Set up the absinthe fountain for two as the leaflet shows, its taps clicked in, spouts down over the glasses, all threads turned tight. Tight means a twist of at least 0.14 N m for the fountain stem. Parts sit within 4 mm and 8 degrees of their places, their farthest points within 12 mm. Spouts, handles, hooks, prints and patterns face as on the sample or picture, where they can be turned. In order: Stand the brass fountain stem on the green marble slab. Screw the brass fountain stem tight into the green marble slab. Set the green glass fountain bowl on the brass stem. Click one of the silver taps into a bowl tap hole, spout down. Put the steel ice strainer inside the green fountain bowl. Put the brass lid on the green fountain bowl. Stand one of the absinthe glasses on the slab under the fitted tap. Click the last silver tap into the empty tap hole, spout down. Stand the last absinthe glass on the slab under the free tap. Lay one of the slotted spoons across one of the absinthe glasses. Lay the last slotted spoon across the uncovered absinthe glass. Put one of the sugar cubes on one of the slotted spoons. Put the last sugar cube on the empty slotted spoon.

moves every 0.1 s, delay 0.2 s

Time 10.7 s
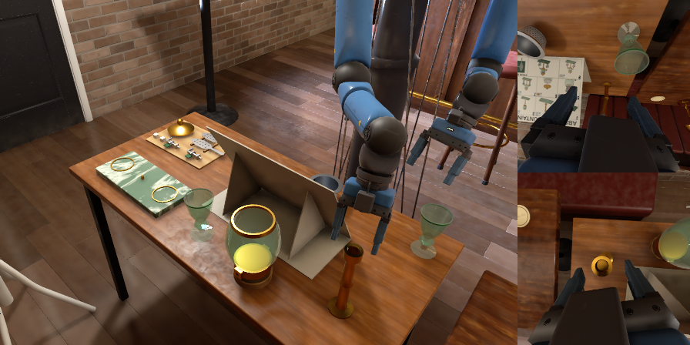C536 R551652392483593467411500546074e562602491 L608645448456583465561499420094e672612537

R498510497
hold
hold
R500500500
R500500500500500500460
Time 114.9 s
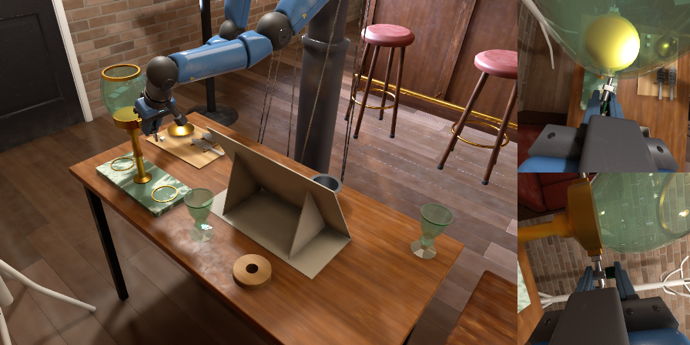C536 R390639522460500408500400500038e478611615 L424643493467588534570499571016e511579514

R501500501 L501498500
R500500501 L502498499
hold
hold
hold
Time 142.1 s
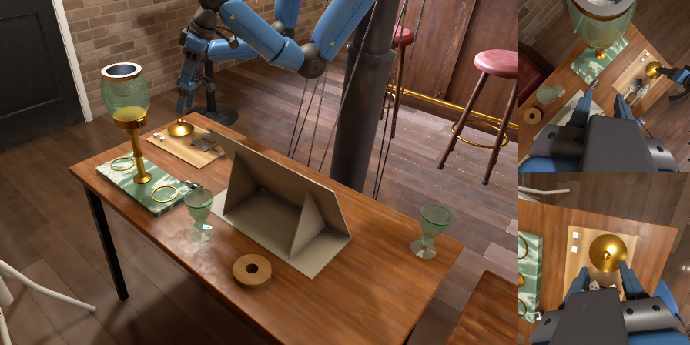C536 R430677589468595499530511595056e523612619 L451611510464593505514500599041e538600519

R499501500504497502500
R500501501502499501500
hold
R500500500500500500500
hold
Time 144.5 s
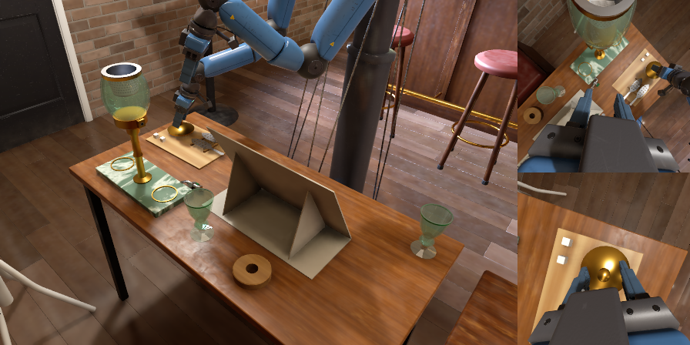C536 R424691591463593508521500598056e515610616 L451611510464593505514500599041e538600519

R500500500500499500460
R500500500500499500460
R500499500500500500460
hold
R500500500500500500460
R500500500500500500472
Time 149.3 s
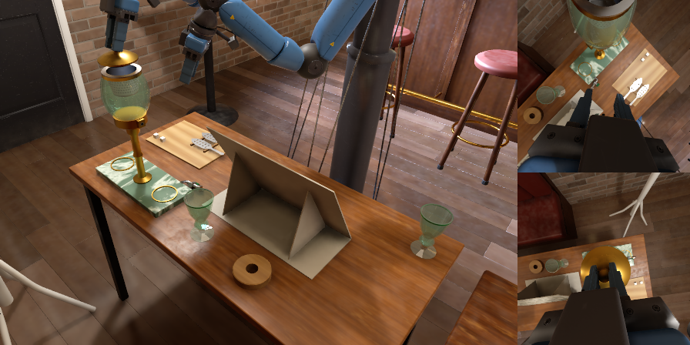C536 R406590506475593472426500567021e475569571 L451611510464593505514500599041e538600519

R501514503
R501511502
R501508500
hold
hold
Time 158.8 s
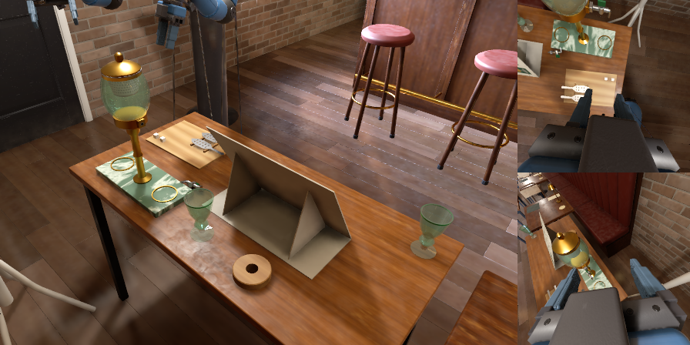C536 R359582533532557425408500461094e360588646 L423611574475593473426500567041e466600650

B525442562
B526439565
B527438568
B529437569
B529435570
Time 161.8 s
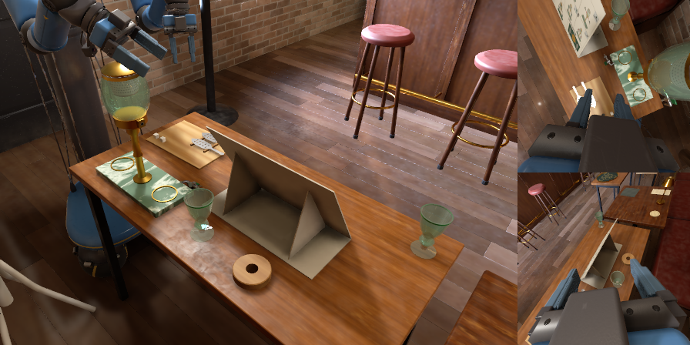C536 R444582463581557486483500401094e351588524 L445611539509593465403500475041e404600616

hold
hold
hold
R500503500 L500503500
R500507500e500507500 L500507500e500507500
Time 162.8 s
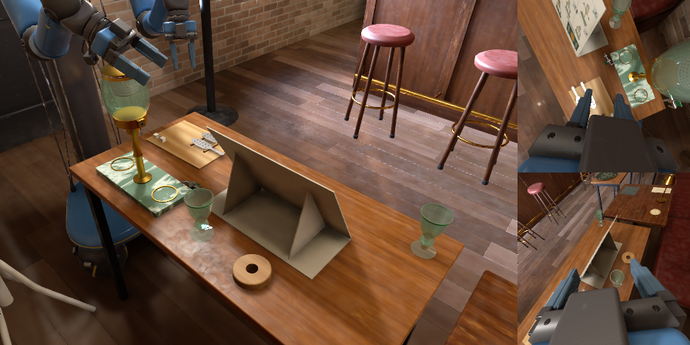C536 R443588463581557486483500401094e351592524 L445616539509593465403500475041e404605616

R499525500e499522502 L499525500e499522502
R499521500e499521501 L499522501e499521501
R500518500e500520500 L500519501e500520500
R500519501e500520500 L500520500e500520500
R500519501e500520500 L500519500e500520500
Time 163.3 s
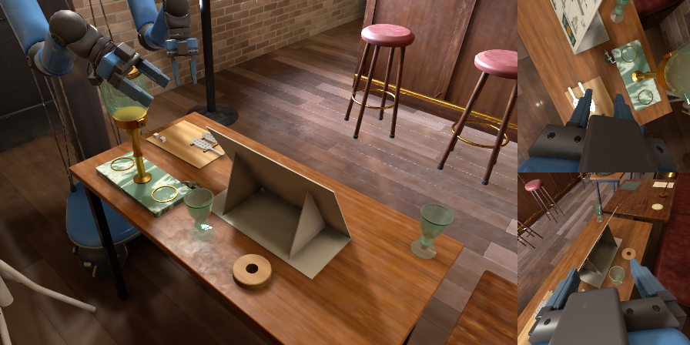C536 R443601463581557486483500402094e350604524 L445629539509593465403500475041e403616616

R500520500e500520500 L500519500e500520500
R500520500e500520500 L500520500e500520500
R500520500e500520500 L499520500e500520500
R500518500e500520500 L499519501e500520500
R500519500e500520500 L500519501e500520500
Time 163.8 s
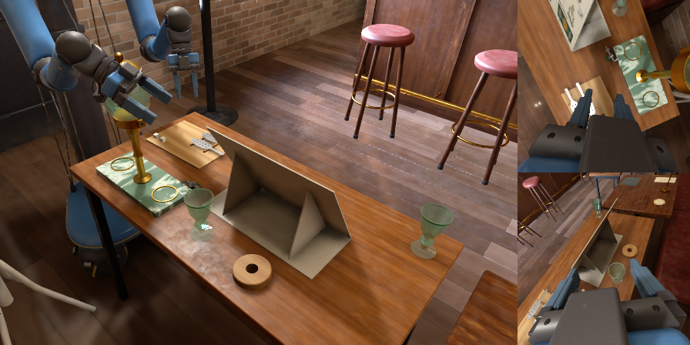C536 R443612463581557486483500402094e350615524 L445640539509593465403500475041e403627616

R500519500e500520500 L500520500e500520500
R500519500e500520500 L500519500e500520499
R499520500e500521500 L500520500e500520500
R499520501e500521500 L500520500e500520500
R500519501e500520500 L500519500e500520500
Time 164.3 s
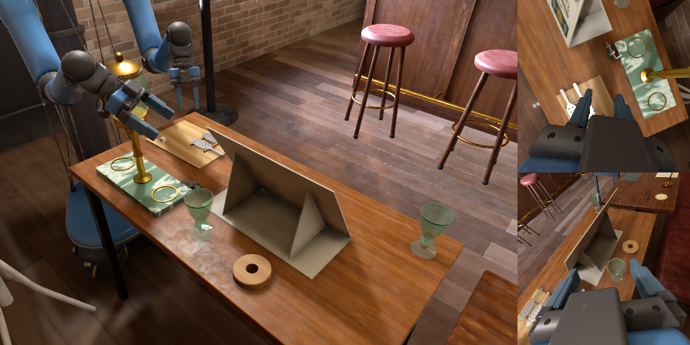C536 R444623463581557486483500402094e350626524 L445651539509593465403500475041e403639616

R500520500e500520500 L500520500e500520500
R500520500e500520500 L500520501e500520500
R500520500e500520500 L500520501e500520500
R500519500e500520500 L500519500e500520500
R500519500e500520500 L499519500e500520500
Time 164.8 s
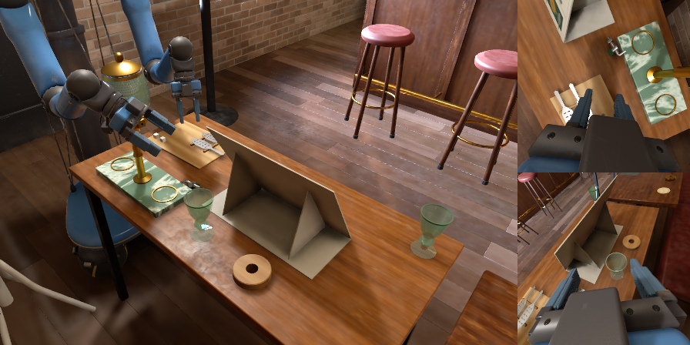C536 R443634463581557486483500402094e350637524 L445663539509593465403500475041e403650616

R500519500e500520500 L499519500e500520500
R500519501e500520500 L500520500e500520500
R500519501e500520500 L500519500e500520500
R500520500e500520500 L500519500e500520500
R499520500e500520500 L500520500e500520500
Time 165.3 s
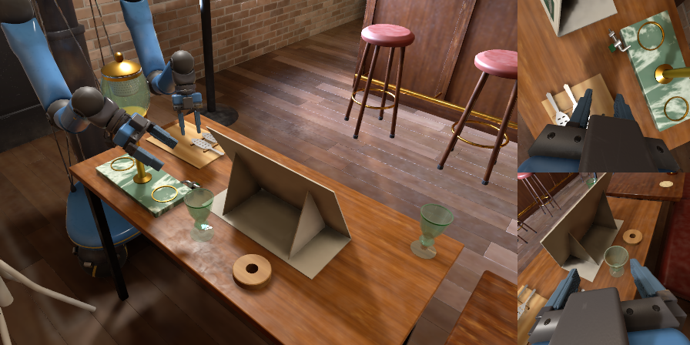C536 R444645463581557486483500401094e350648524 L445674539509593465403500475041e403661616

R499520500e500520500 L500520500e500520500
R500519500e500520500 L500519500e500520500
R500519500e500520500 L500519501e500520500
R500518500e500519500 L500518501e500520500
R500516500e501519499 L500516500e501519499
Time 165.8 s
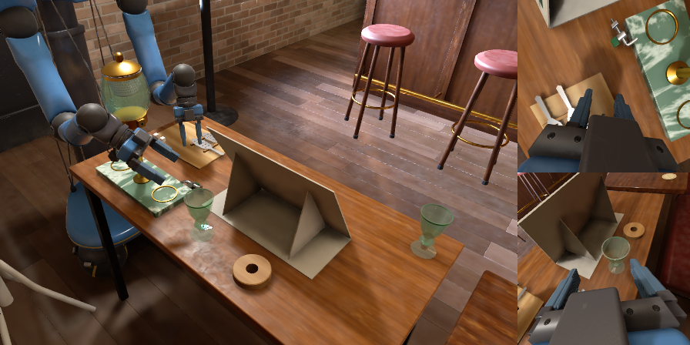C536 R443656463581557486483500402094e350660524 L445685539509593465403500475041e403672616

R500512500e502516498 L500512500e502517497
R500508501e501511499 L499508500e501511498
L500504500
L500501500
R499501500
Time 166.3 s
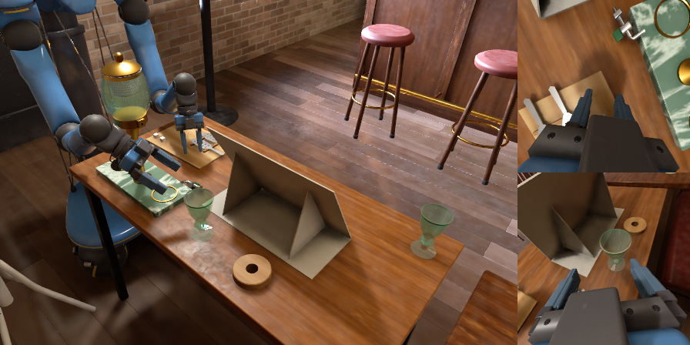C536 R444663463581557486483500402094e351669524 L445692539509593465403500475041e404681616

hold
hold
hold
R502503496
R504507491500501500500
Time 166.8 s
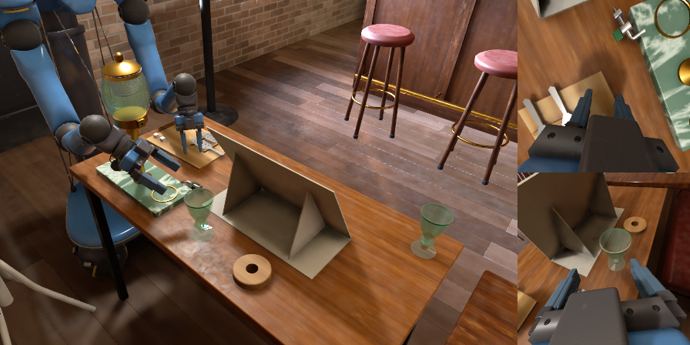C536 R443663463581557486483500401094e351669524 L445692539509593465403500475041e403681616

R506512484500502500500
R507515480500502500500
R507513484500502500500
R506510491
R503505497499501500500
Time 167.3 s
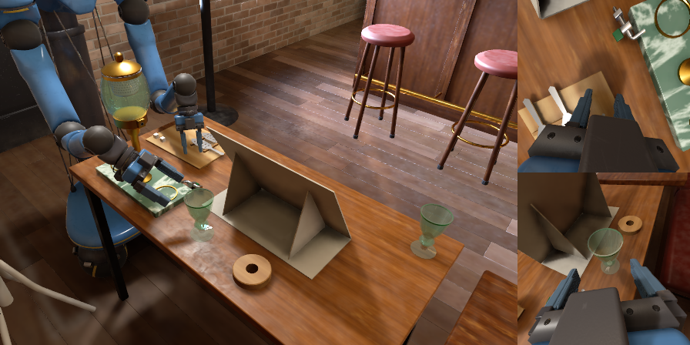C536 R446669455580558484480501402094e352666522 L445692539509593465403500475041e403681616

hold
hold
hold
hold
R504502499
R509505497
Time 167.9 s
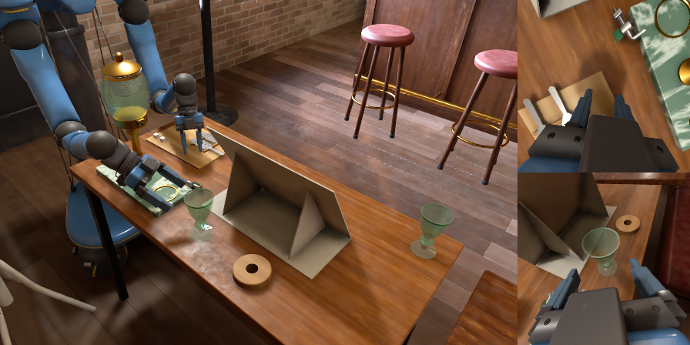C536 R448671454580558483479500402094e352666521 L445692539509593465403500475041e403681616

R516509496
R521514495
R524516495
R523516495
R520514496
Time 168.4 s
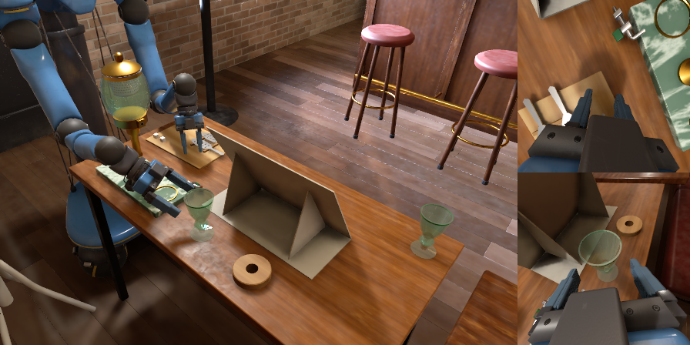C536 R454675452580558483479500402094e356662520 L445692539509593465403500475041e403681616

R516511497
R511507497
R507505498
hold
hold
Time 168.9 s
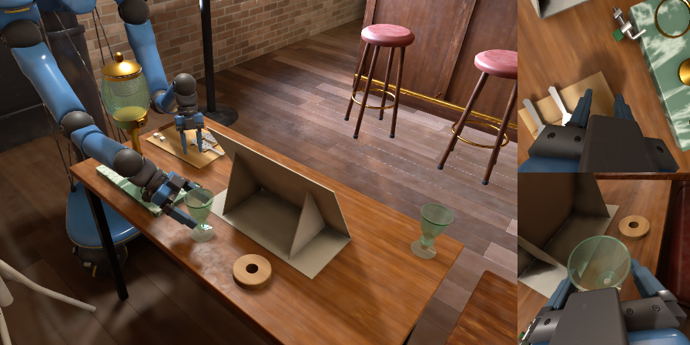C536 R464682450580558483479500402094e362654517 L445692539509593465403500475041e403681616

R500500500500500500467
R500500500
hold
hold
hold
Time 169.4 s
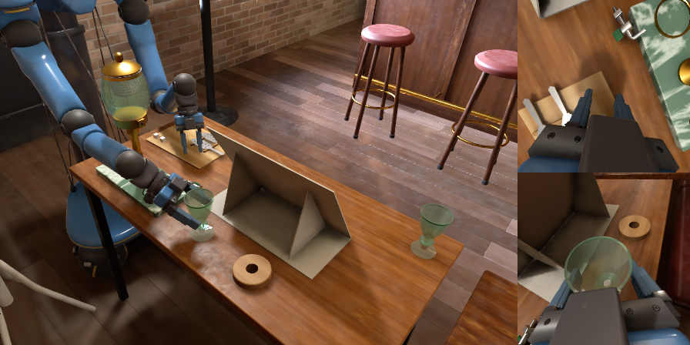C536 R465683450580557483479500402079e363653517 L445692539509593465403500475041e403681616

hold
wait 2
L500499497500498501488
L501498493499496502500
L503497488498494504500
L505496483497491505500
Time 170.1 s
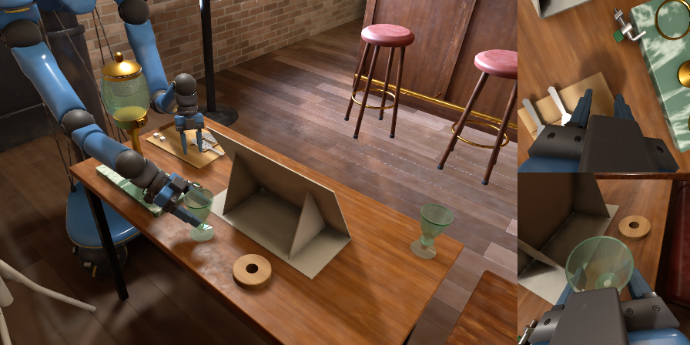C536 R465683450580557483479500402070e363653517 L445692538509593465404499473041e404681615

L506494477496487507500
L507492473495485508500
L507491473495485508500
L507491473495485508500
L508492473495485508500
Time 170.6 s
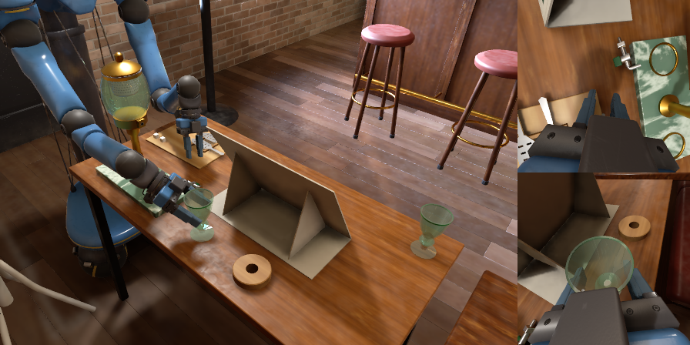C536 R465683450580558483479500402070e363653517 L448689526506592460413485453029e407676609

L508493473495485508500
L507494472495485508500
L507496473496485508500
L506502477496486507500
L504507482496488506500
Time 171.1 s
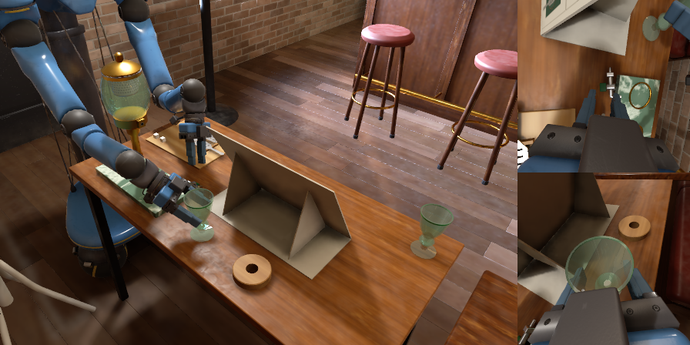C536 R465683450580558483479500402070e363653517 L453685511504589454434468432029e412668600

L502508489497492504500
L501505495498496502500
L500502498499498501500
hold
L500500500
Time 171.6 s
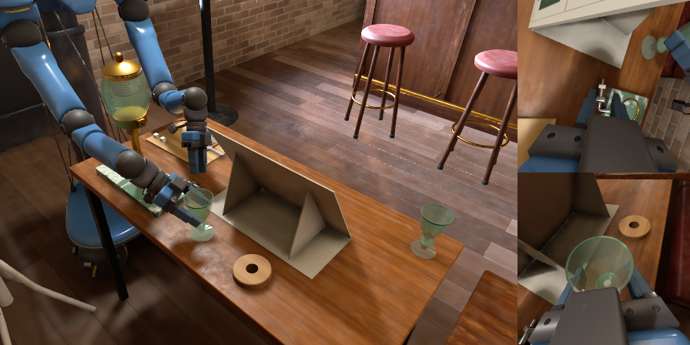C536 R465683450580558483479500402070e363653517 L454688504505587450449459424029e413665597

hold
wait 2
L501503499
L502507497501499501500
L502514494
L502519491500499501500
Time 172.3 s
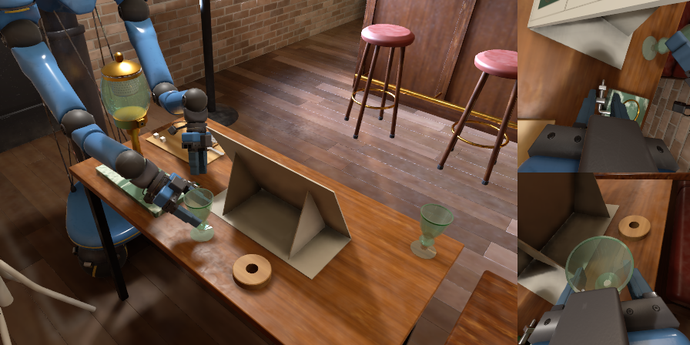C536 R465683450580558483479500402070e363653517 L455690503505587450449459424029e413665597

L501518491500499501500
L501513492
L500509495
L500506497
L500503498
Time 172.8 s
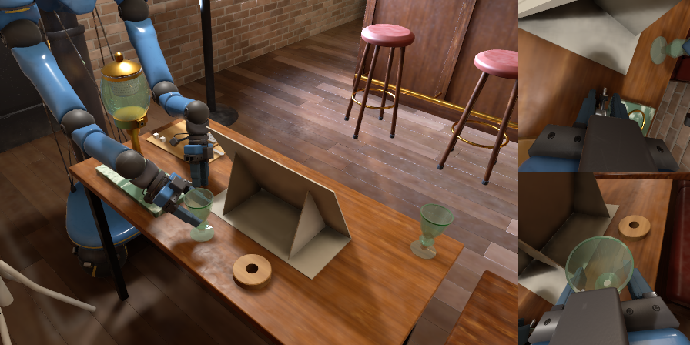C536 R465683450580558483479500402070e363653517 L456698499504587451451459423029e414663595

L500501499
hold
L500501500500500500478
hold
hold
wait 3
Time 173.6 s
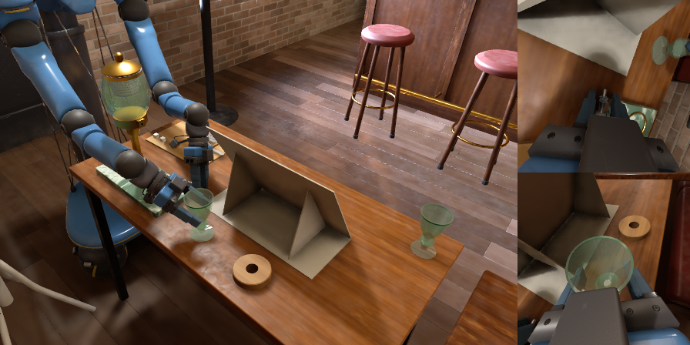C536 R465683450580557483479500402070e363653517 L456699498504587451451459423029e414662595

hold
hold
L500495500
L500491501501500499500
L501489503503501497500
L501492505506501495500
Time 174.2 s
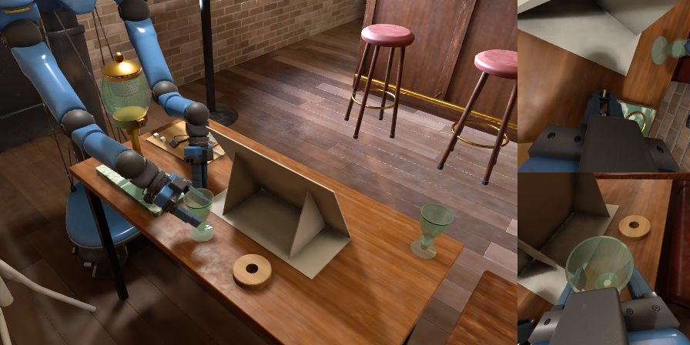C536 R465683450580558483479500402070e363653517 L456698498504587451451459423017e414662595

L502495508510501492500
L502498511512501490500
L502498511513502489500
L502498511513502489500
L502500510511501491500
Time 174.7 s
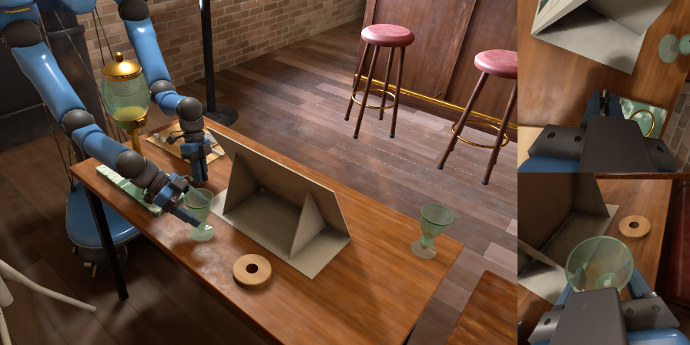C536 R465683450580558483479500402070e363653517 L457695503516593466445479419017e412660592

L502503508509501493500
L501506504505501496500
L500508502502500498500
L500506501
hold
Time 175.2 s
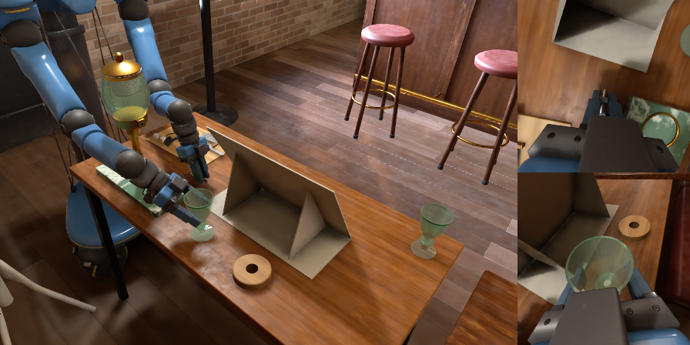C536 R465683450580558483479500402070e363653517 L458697506527594480442500419017e409659589

hold
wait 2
L500501500
L500503500
L500504500
L499504500500500500540
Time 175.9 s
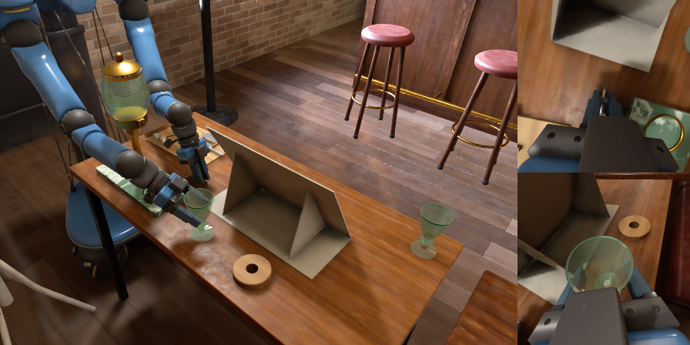C536 R465683450580558483479500402070e363653517 L458699507528594480442500419017e409659589

L499502500500500500540
L500500500500500500540
L500500500500500500540
L500500500499500500537
hold
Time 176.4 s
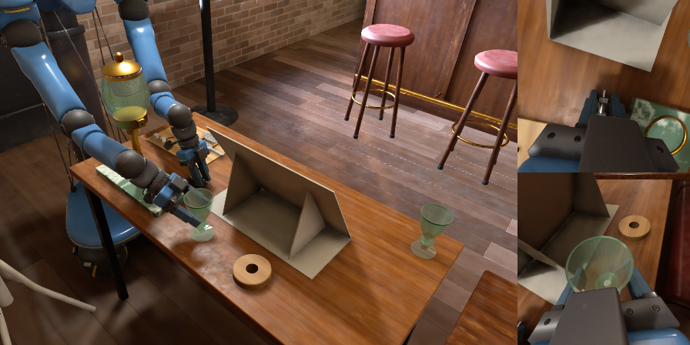C536 R465683450580557483479500402070e363653517 L458700507528594481442500419032e408659589

hold
hold
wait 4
L498499505
L495499509
L493500511501501500500
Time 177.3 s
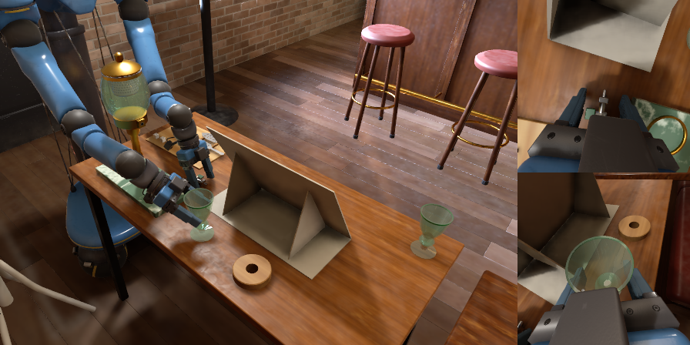C536 R465683450580558483479500402070e363653517 L457700507528594480442499419062e408660590

L491502511
L491503510
L492503507
L495501503
hold
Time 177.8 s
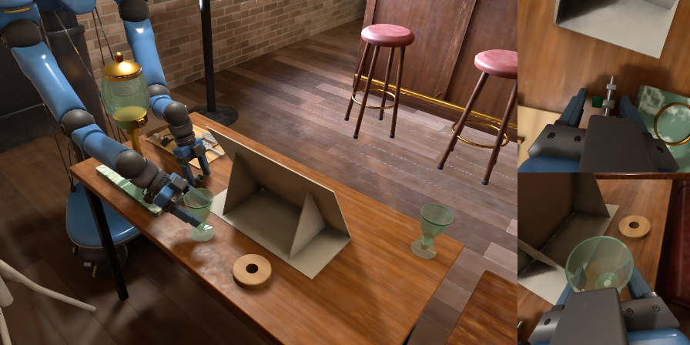C536 R465683450580557483479500402070e363653517 L453701512527594480441500419062e406666594

L500500500
L500500500500500500464
hold
hold
hold
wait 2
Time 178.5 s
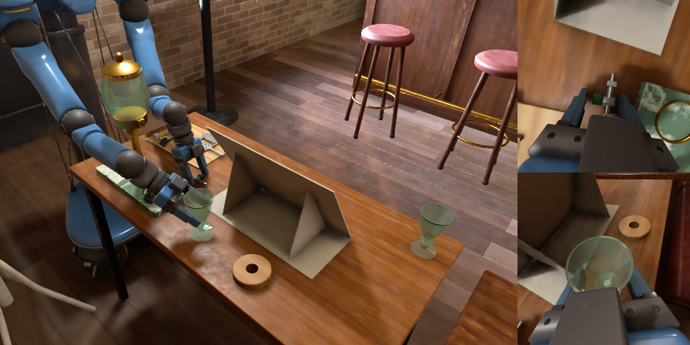C536 R465683450580558483479500402070e363653517 L452701513527594480441500419051e405667595

hold
hold
R500494501 L500494500
R499487501 L500487500
R498476501501500499500 L500479501500500499500
R493470502 L500473503499502497500
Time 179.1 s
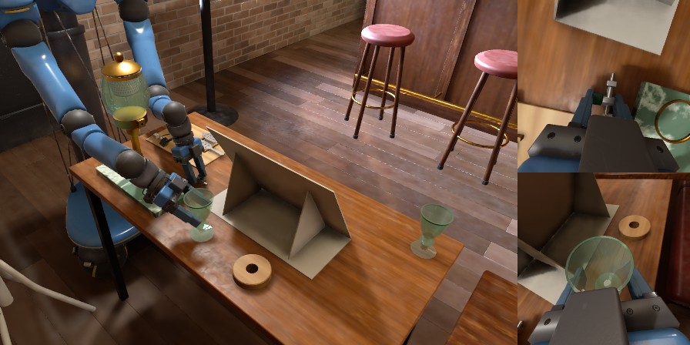C536 R465683450580558483479500402070e362653517 L452701513527594480441500419038e405667595

R480473506500501499500 L502472508498505494500
R466481511500502500500 L505476514498509490500
R456487513500502500500 L508480520499510487500
R450491515501502500500 L509482523499510485500
R447494516501503500500 L509483523500510485500
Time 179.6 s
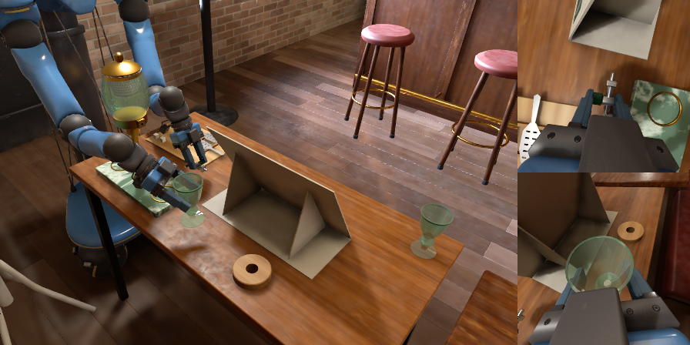C536 R457671452580558482478501403070e358660519 L454688516534591476435504424038e404668597

R447496516500503499500 L509484523501510485500
R448497516500504500500 L510484522502509484500
R448498516500504500500 L509485521503509484500
R448498516500504500500 L509485520504509485500
R447498516500505500500 L509485520504509485500
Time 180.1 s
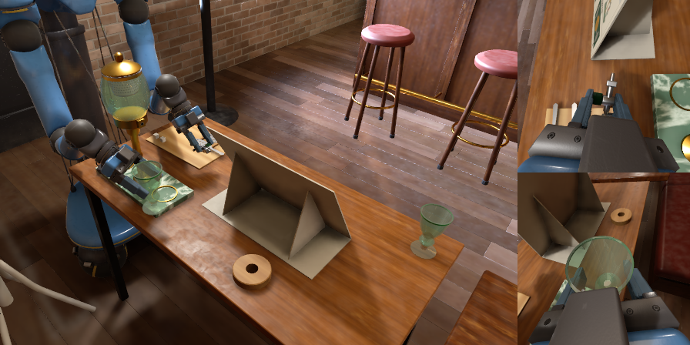C536 R428667461579558478472502404070e342676528 L459678528553578468426525438038e400678607

R448497516500505500500 L508484519504509485500
R448497517500506500500 L507485519504508485500
R448498517499506500500 L507485518504508485500
R447498517499507500500 L508485518505508484500
R447497516500507500500 L508486518505508484500
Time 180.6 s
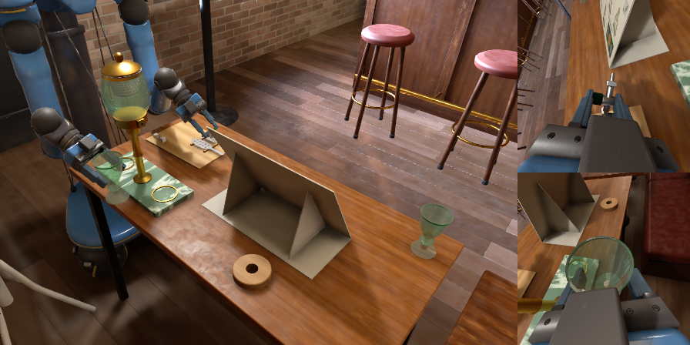C536 R400666470576558470462501407070e327686540 L463670539568563463427550454038e397684617

R449496516500507500500 L507486518505508485500
R454497515500507500500 L506486517505508485500
R461497513500507500500 L506486517505507484500
R473497508500505500500 L506486518505507484500
R484498505 L506487518506507484500
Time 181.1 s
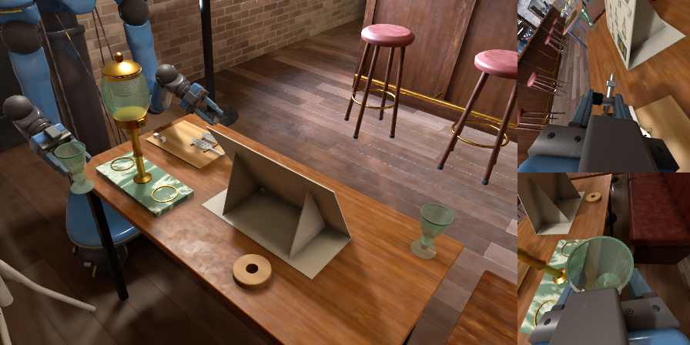C536 R372665479571557460450501413070e315691553 L467662549577546456439574471038e393688627

R492499502500501500500 L506487517506506484500
L506487517505506484500
L506487518505506484500
L505488518505505484500
L505487518505505483500
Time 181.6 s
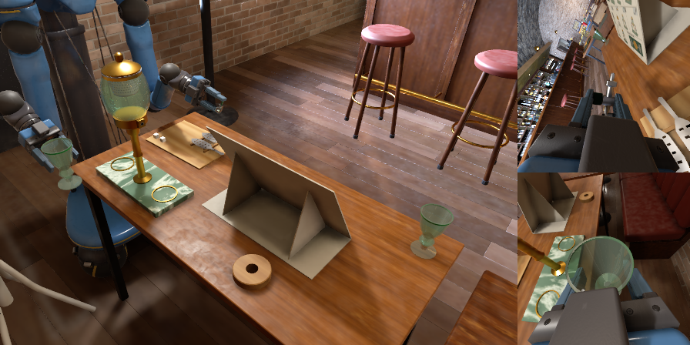C536 R363664481569557456446501416070e313692557 L471655558582526450462592486038e389692639

L505487518505505483500
L504489517504503485500
L503490514503502488500
L502493509502502491500
L502496505501501495500
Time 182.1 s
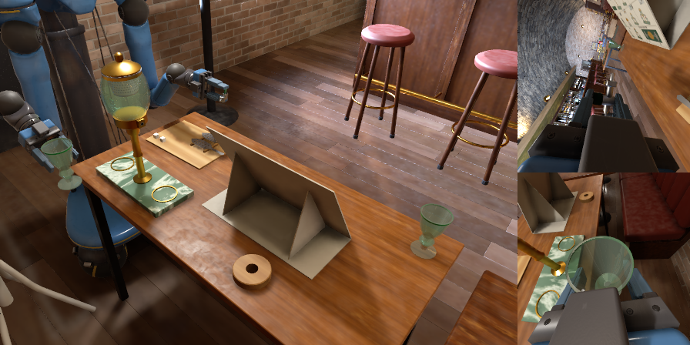C536 R363664481569557456446501416070e313692557 L474649568582506444491600498038e383693649

L501498503501500498500
hold
hold
hold
B499502498
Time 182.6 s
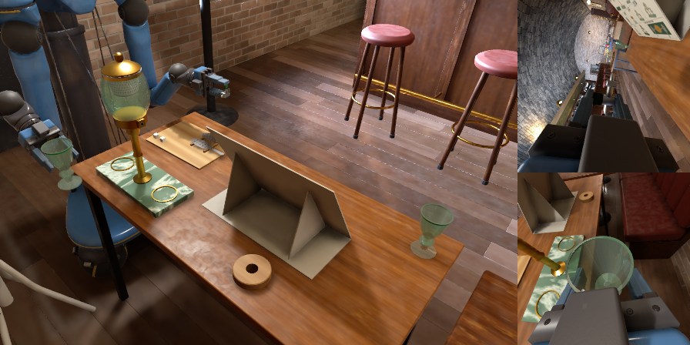C536 R363664481569557456446501416070e313692557 L474646571582500442500600501038e382693651

B497506493
B495510488
B493515484
B491519480
B490523475
B488527470
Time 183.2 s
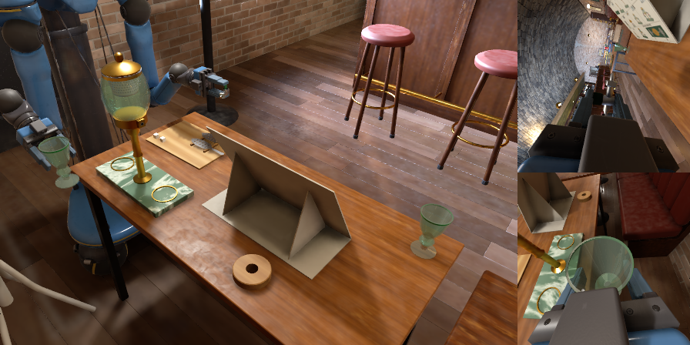C536 R360664484568557454443501418070e312692562 L474646570580500440500600501038e383693654

B486530466
B485533463
B484537459
B482541455
B481543453
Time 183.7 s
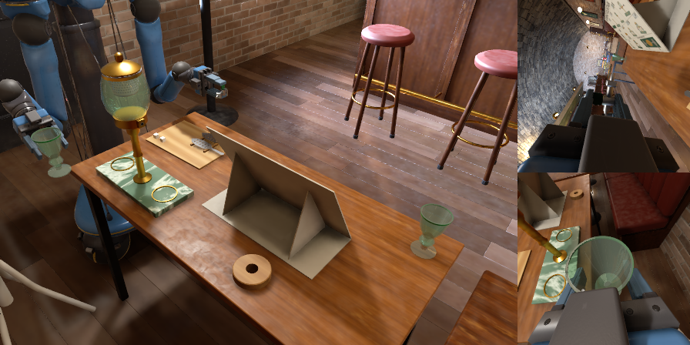C536 R348664498562557446434501425070e309692580 L471646570572500431500600501038e391693663

B481545450
B480548447
B479550445
B478551444
B478552442
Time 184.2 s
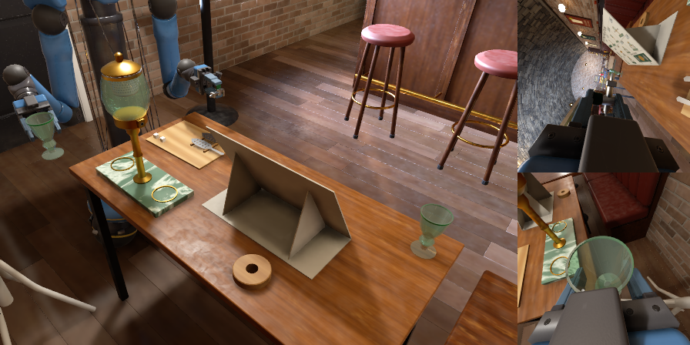C536 R332664522551557436421501439070e310692610 L467646569558500418501600501038e406693676

B477554440
L500500500 B477555440
B477555440
B477555440
B477554440
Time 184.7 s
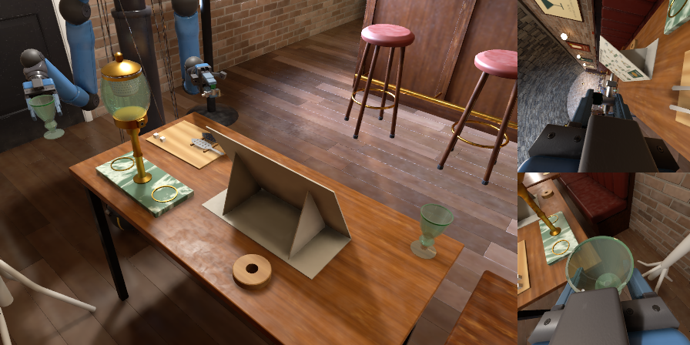C536 R320664554535557426409501458070e318692645 L462646570538500408501600501038e427693687

B477554441
B478553442
B478551443
B479549445
B479548448
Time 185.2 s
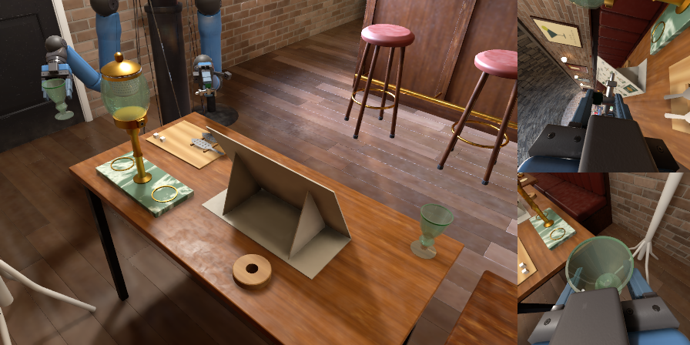C536 R315664588517557420402501480070e334692677 L457646572516500401501600500038e450693694

B480545450
B481542453
B483540456
B484537460
B485533463
